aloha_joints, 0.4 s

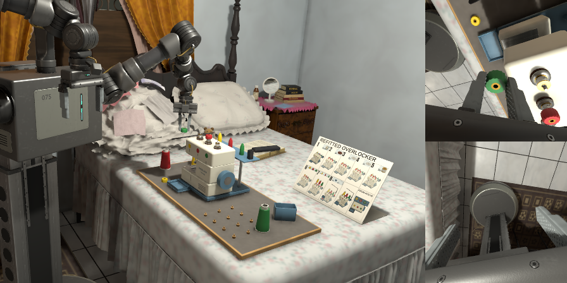R joints 161 14 -123 117 -44 56 -164, 371 -110 1222, 0 0 -100, 0 -100 0, 110. L joints 138 34 94 118 52 25 59, 193 620 983, 10 -15 -98, 82 57 0, 29. Torso joints 706. Base. Camera 1323 -886 1529, -51 80 -30, 83 56 7
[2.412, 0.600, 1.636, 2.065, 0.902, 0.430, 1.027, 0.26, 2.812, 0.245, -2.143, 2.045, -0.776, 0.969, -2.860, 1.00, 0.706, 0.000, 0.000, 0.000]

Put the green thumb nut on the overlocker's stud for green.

[2.387, 0.454, 1.823, 1.916, 0.904, 0.547, 1.207, 0.00, 2.816, 0.245, -2.143, 2.041, -0.778, 0.976, -2.863, 1.00, 0.704, 0.000, 0.000, 0.000]
